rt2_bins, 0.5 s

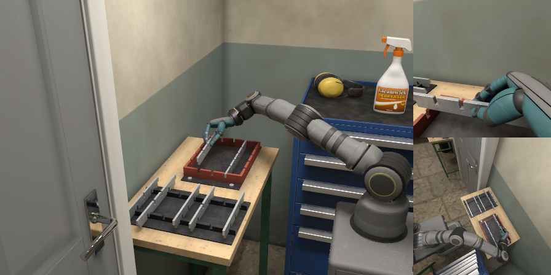R 610 -189 75, 10 75 -65, 100 -8 6, 0, tips 12 33 104, 20 45 105, 5 45 105. Base. Camera 173 1078 731, 30 -85 -43, -95 -32 -2

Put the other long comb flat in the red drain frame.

0 128 125 125 128 128 128 255 128 128 128 128 128 128 128 128 128 128 128 128
